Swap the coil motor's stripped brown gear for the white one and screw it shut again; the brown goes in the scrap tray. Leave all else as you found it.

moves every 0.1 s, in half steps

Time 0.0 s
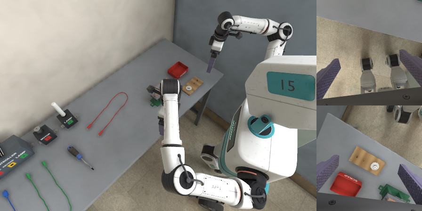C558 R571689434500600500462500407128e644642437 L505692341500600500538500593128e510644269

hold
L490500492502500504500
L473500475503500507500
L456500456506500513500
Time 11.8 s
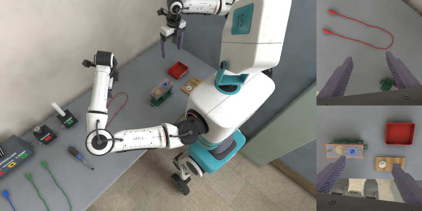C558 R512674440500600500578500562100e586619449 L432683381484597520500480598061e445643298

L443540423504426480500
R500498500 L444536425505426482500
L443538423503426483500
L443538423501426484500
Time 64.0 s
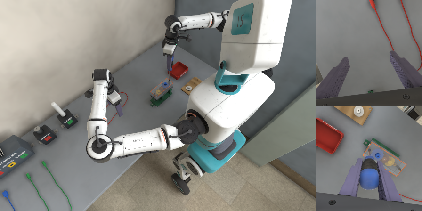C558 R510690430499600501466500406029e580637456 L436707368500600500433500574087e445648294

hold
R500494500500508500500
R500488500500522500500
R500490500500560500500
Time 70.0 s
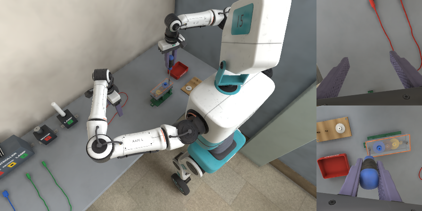C558 R510688430499600501407500464029e581632454 L436707368500600500433500574087e445648294

R500498500500610500500
R499500498498610501500
R500500500500612500500e504476489
R500500500499612498500
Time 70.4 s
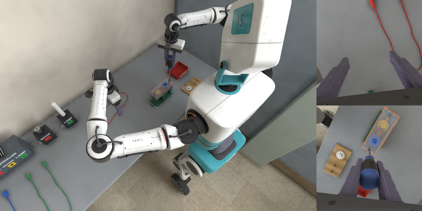C558 R510688430500600501412500547029e582627452 L436707368500600500433500574087e445648294

R500500500500610500500
R500500500500610500500
R500498500500612500500e507472486
R500498500500612500500
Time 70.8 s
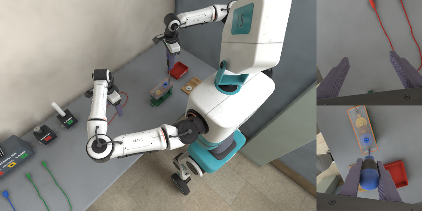C558 R510688430501600500478501598029e582622449 L436707368500600500433500574087e445648294

R500498500500610500500
R500500500500610500500
R500500500500610500500e506470480
R500500500500610500500
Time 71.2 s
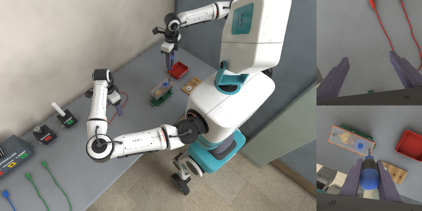C558 R510688430500600499559501581029e584616446 L436707368500600500433500574087e445648294

R500498500500612500500
R500500500500612500500
R500500500500610500500
R500498500499610498500e501468469
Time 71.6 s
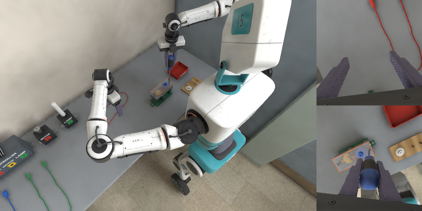C558 R510688430499600499600501508029e585610441 L436707368500600500433500574087e445648294

R500500500499604498500
R500506500500564500500
R502512499500512500500
R501510502500454500500
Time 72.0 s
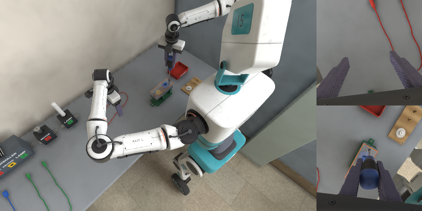C558 R510689430499600499592501462029e584607437 L436707368500600500433500574087e445648294

R500504500500410500500
R500502500500390500500
R500502500498386501500
R500502500498386501500e498530525
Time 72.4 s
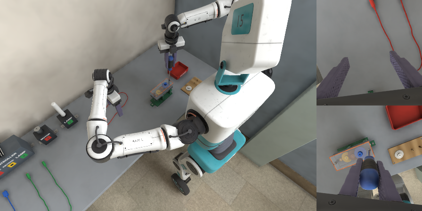C558 R510689430500600499593500536029e584613443 L436707368500600500433500574087e445648294

R500502500500386500500
R500502500500386500500
R501502502498386501500
R501502502498384501500e498526519
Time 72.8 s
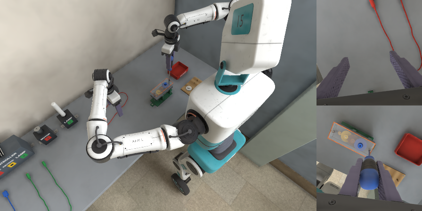C558 R510689430501600500533500595029e583619448 L436707368500600500433500574087e445648294

R500502500498384501500
R500502500500386500500
R500502500500388500500
R500502500498388501500
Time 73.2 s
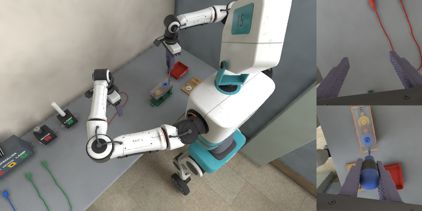C558 R510689430501600500448500585029e582625451 L436707368500600500433500574087e445648294

R500502500498388501500e498520510
R500502500500388500500
R500502500500386500500
R500502500500386500500
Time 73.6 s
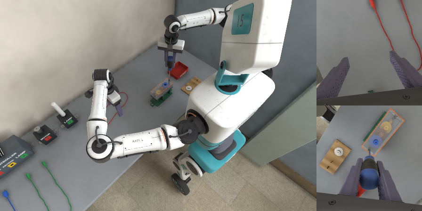C558 R510689430500600501403500526029e581629453 L436707368500600500433500574087e445648294

R500502500500388500500
R500502500500388500500e499518507
R500502500500388500500
R500502500500388500500
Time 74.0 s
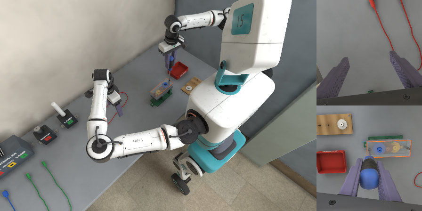C558 R510689430499600501424500435029e581634455 L436707368500600500433500574087e445648294

R498502501500394500500
R498502501498434501500
R500502500500478500500
hold
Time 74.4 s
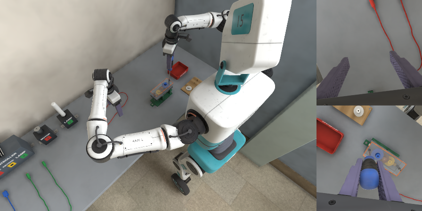C558 R510689430499600500466500406029e580637456 L436707368500600500433500574087e445648294

hold
R500494500498508501500
R500488500498522501500e503486497
R500490500500560500500e504478494
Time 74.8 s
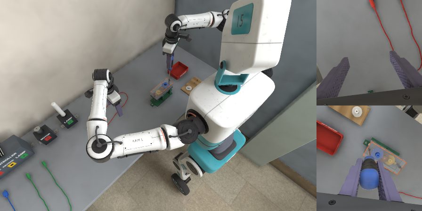C558 R510688430499600500459500409029e580636455 L436707368500600500433500574087e445648294

R500496500500594500500e503476492
R500498500500608500500
R500498500500610500500
R500500500500610500500
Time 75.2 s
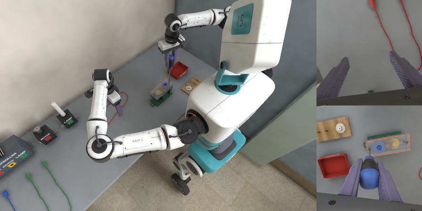C558 R510688430500600501407500464029e581631454 L436707368500600500433500574087e445648294

R500500500498612501500
R500500500498612501500
R500498500500610500500e503474488
R499498498499610498500
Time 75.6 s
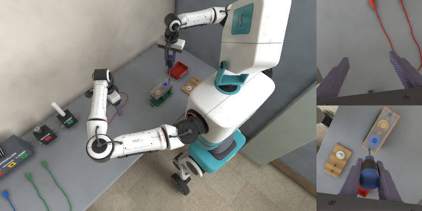C558 R510688430500600501412500547029e582627452 L436707368500600500433500574087e445648294

R499498498500612500500
R500500500500612500500
R501500502500610500500e505474487
R500500500500610500500
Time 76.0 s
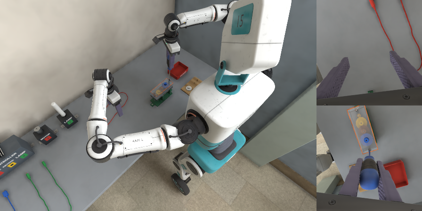C558 R510688430501600500478500597029e582622449 L436707368500600500433500574087e445648294

R500500500500612500500
R500500500500612500500
R500498500500610500500e504470480
R500498500500610500500
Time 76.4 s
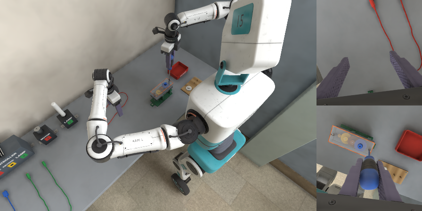C558 R510688430500600499559501581029e584616446 L436707368500600500433500574087e445648294

R500500500500610500500
R500500500500610500500
R500498500500612500500e502468471
R500498500499612498500
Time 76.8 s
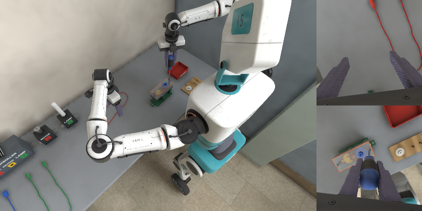C558 R510688430499600499600501508029e585610441 L436707368500600500433500574087e445648294

R500500500500602500500
R500508500500562500500
R502514499500514500500
R500510500500456500500
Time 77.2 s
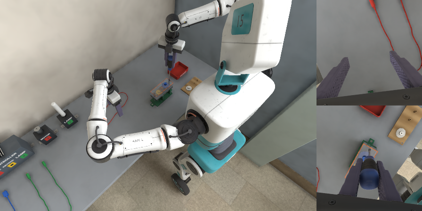C558 R510689430499600499592501462029e584607437 L436707368500600500433500574087e445648294

R498502501500408500500
R498502501500390500500
R501502502498386501500e501528526
R501502502498384501500
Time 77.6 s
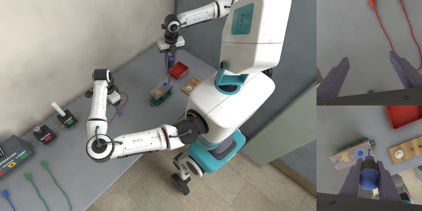C558 R510689430500600499593500536029e584612443 L436707368500600500433500574087e445648294

R500502500501384502500
R500502500501386502500
R500502500498386501500
R498502501498386501500e495526518
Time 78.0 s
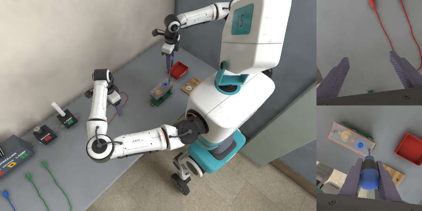C558 R510689430501600500532500595029e583619448 L436707368500600500433500574087e445648294

R500502500500386500500
R500502500500384500500
R500502500498386501500
R501502502498386501500
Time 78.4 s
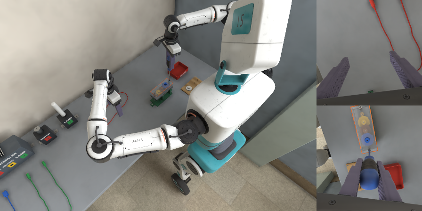C558 R510689430501600501448500586029e582624451 L436707368500600500433500574087e445648294

R500502500498386501500e499522512
R500502500500388500500
R500502500500386500500
R500502500498386501500
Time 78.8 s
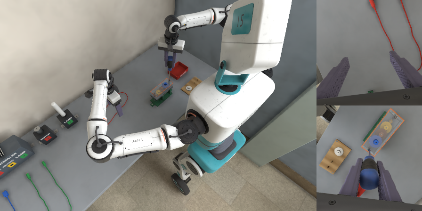C558 R510689430500600501401500515029e581629453 L436707368500600500433500574087e445648294

R498502501498388501500e497520508
R498502501500388500500
R500502500500388500500
R500502500500386500500
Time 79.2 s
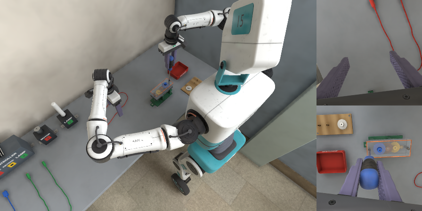C558 R510689430499600501424500435029e580634455 L436707368500600500433500574087e445648294

R500502500500394500500
R500502500500436500500e502508504
R500502500500478500500
hold
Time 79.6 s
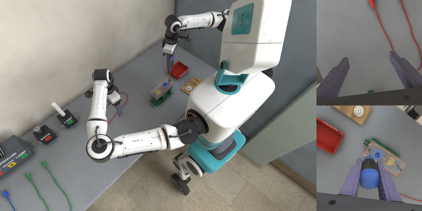C558 R510689430499600501466500406029e580636455 L436707368500600500433500574087e445648294

hold
R500494500500510500500
R500488500500524500500
R500490500500558500500
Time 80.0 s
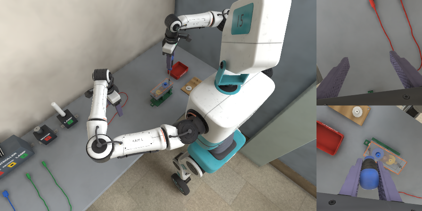C558 R510688430499600501459500409029e580635455 L436707368500600500433500574087e445648294

R500496500498592501500
R500498500498608501500e506478493
R501500502500612500500
R500498500500612500500
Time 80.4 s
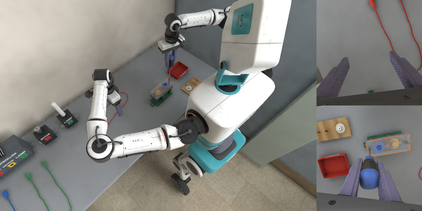C558 R510688430499600501411500454029e581631454 L436707368500600500433500574087e445648294

R499498498500610500500
R500500500500610500500
R500500500500610500500e504474489
R500500500498612501500
